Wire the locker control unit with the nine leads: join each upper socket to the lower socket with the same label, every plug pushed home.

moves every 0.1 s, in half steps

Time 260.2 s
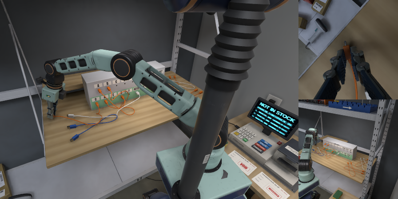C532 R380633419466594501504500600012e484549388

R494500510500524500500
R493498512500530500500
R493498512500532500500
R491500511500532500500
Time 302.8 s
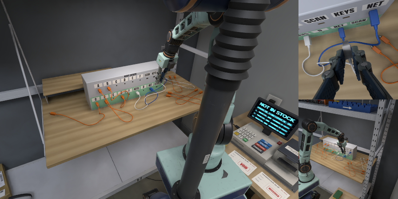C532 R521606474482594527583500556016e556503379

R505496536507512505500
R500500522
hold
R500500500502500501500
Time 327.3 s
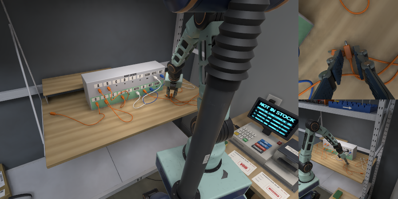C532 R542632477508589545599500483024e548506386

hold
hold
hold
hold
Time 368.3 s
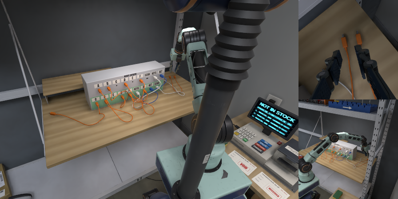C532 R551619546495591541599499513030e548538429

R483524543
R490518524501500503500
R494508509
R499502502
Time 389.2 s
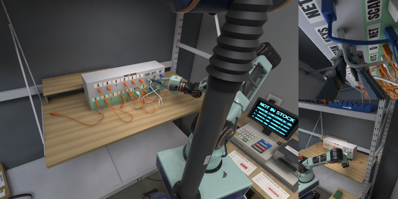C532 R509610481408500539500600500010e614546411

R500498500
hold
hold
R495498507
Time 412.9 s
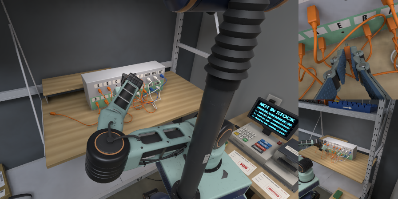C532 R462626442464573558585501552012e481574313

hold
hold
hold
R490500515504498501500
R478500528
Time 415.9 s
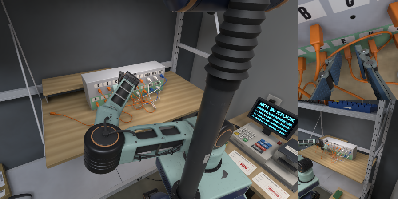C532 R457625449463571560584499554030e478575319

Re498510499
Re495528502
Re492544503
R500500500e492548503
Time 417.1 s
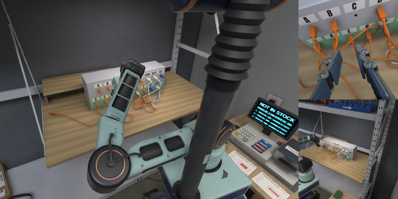C532 R462606433463574556584500555030e482581310

R437444458478484485500e506418517
R424460465479478483500
R413472469481476484500
R408482476481476484500
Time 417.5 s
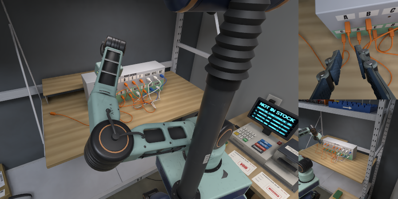C532 R447596425467586539575499566030e482566315

R405490479482474486500e483466558
R403496483485472490500e482476560
R399504488491472494500e482486555
R396510491496470500500e485492548
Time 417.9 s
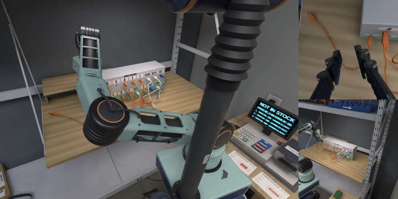C532 R426595421470593523561500579030e478560328

R396520497499468504500e483502547
R398528502500468504500e482510549
R400538507501468507500e481516553
R403546511501468507500
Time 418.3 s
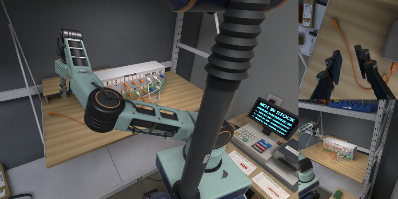C532 R404601421465593515541501591030e474562340

R407552517503468508500
R411554518503470508500
R419556515501476507500
R430554513500482506500
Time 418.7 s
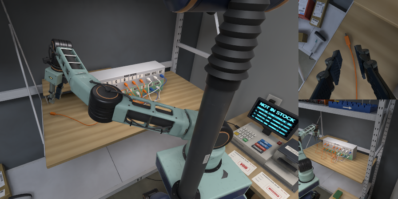C532 R385612425460591508521500598030e471567355

R453548509500490504500
R471538508
R486526503
hold
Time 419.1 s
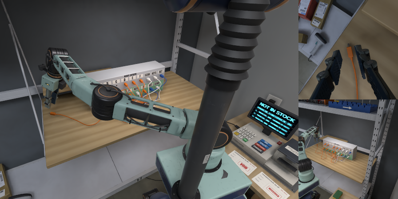C532 R378620426459591506516500599030e470572362

hold
R498522499500502500500
R496546499500506500500
R496554499
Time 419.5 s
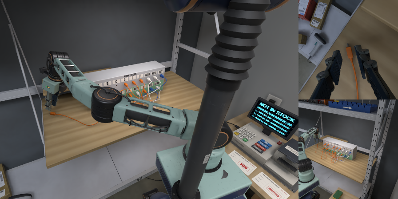C532 R378625426459591507518501598030e469574360

R499548497e494532487
R500536500e497524490
R500526500e498514495
R502516501
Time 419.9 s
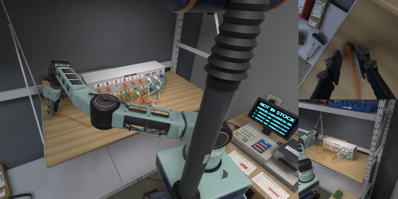C532 R377633426458591507519501598030e469579358

R500510500
hold
hold
hold
R500502500500500500470
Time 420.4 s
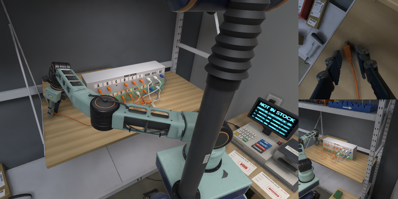C532 R378635426458591508519500598030e469580358

hold
hold
hold
hold
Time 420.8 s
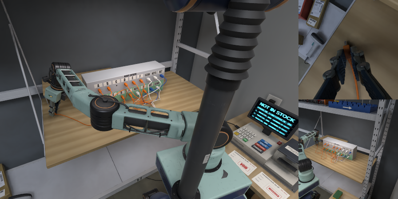C532 R378635426459591508519500598012e469580358

hold
hold
Re501510498
R500498500e497522501
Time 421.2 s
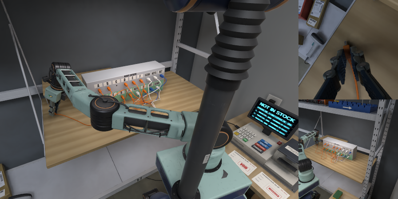C532 R378635426458591508519500598012e468580358

Re497524503
R503492499
R509480499
R521466496499502502500
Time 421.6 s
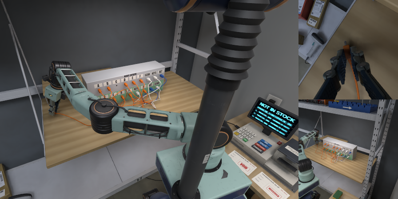C532 R378633426458591508519500598012e468582357

R534460490499504502500
R550452483501508503500e504486441
R565448483501516503500
R577448481500522504500
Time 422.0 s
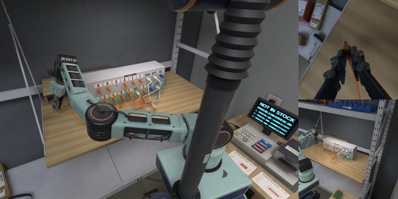C532 R389623423456589511526501597012e469579344

R584448478500528506500
R589446478500530506500
R590448476500530506500e529486421
R591452478499530504500e529490432
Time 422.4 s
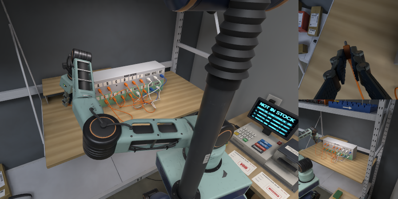C532 R407611418453586520545504589012e475575325

R592454481497530501500e528492442
R593454483496528500500e525488454
R596456487496528499500e525486458
R599462495495528496500e521486470
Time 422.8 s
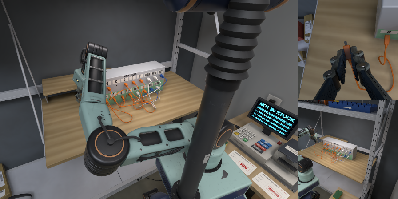C532 R425602414455585527560507579012e481572314

R602468504496528494500e514488482
R601476517497528492500e506488496
R596484530496528490500e496490509
R591498547496526488500e484494528
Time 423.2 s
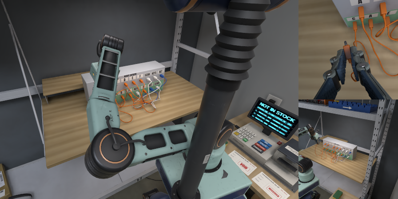C532 R446596415464587533575506566012e483570312

R584512564498524488500e477498540
R570524578499518491500e473494556
R559530584499510493500e471492568
R538528582
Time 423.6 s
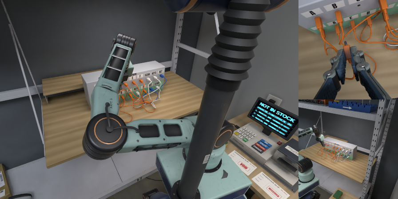C532 R465600431475590535585502553012e477568324

R521526577501500496500
R503520562
R491516544
R490508524
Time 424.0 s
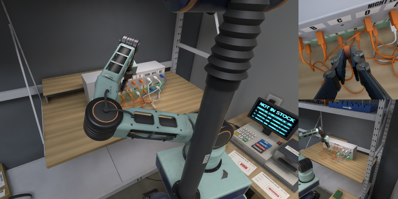C532 R467605445477591535585501553012e474567336

hold
R500500500500500500500
hold
hold
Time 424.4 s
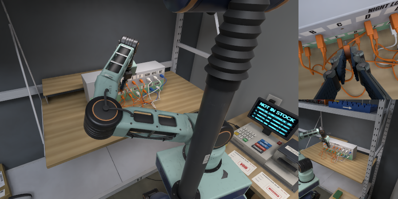C532 R466605446477591536585500553012e474567336

R494500509
R485500520
R484502524e492506525
R488500519
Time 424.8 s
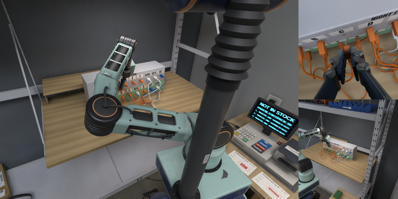C532 R464605449477591535585500553012e473567340

R492500514
R491498511
R493500512
R492500510
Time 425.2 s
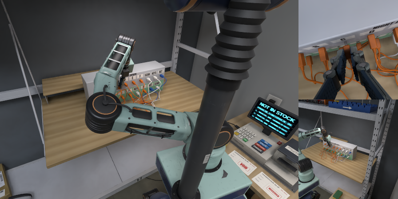C532 R463605452477591535585500553012e472567343

R491502511
R490502513
R490502515
R487502516
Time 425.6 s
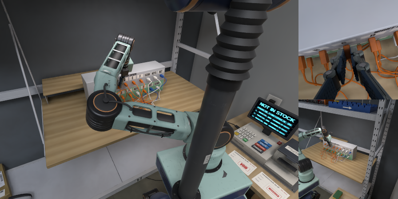C532 R462605453478591535585501553012e472567344

R490502513
R490502513
hold
hold
R497502503
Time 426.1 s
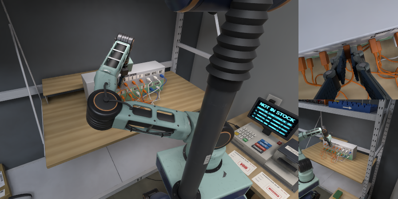C532 R462605453478591534585501553012e472566345

R501502496
R502502494
hold
hold
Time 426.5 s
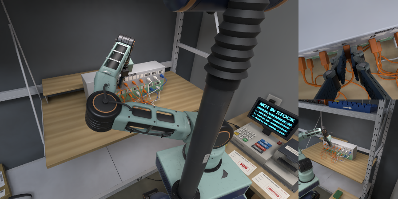C532 R462605453477590536585500553012e472567343

R501500496499500497540
R501500496499500497540
R501500496500500500540
R501500498500500500540
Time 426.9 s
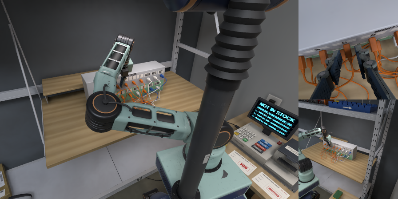C532 R462605453478591536585500553036e472567343

R500500500500500500540
R500500500500500500540
R500502500500500500540
R500500500500500500540
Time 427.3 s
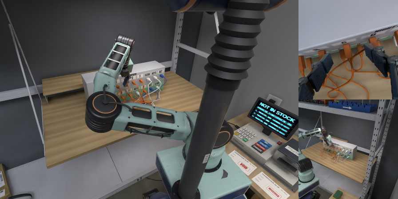C532 R462606453478591536585500553088e472567343

R501496498500500500540
R501496498500500500531
hold
hold
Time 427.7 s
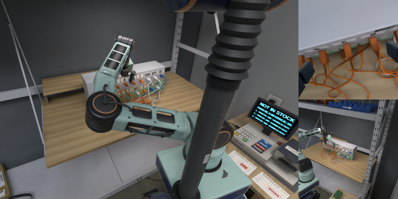C532 R462605453478591536585500553138e472567343

R503494497
R509482489
R513472479497500497500
R514470476493500491500e505486504
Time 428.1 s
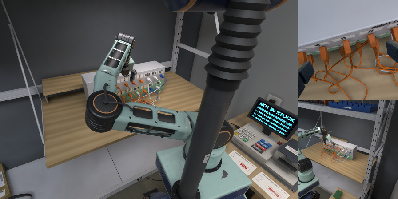C532 R463602450478591535585500553138e473565341

R514474476486500488500e502484516
R511478472480500485500
R508480469477500487500
R500486468478500489500
